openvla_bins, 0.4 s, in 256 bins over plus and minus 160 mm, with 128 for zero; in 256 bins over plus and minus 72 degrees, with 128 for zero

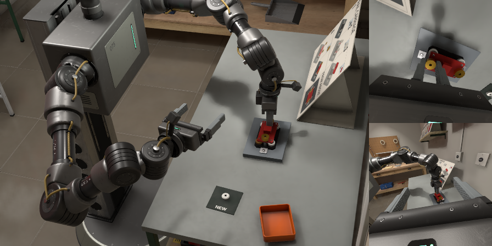R 46 -25 1379, 57 -55 61, 81 23 -54, 110. L 287 -11 1745, 11 73 68, -18 69 -71, 25. Base. Camera 1268, -10 -73 -68

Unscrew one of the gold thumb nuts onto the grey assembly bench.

128 128 128 128 128 128 255 128 128 128 119 67 71 48 128 128 128
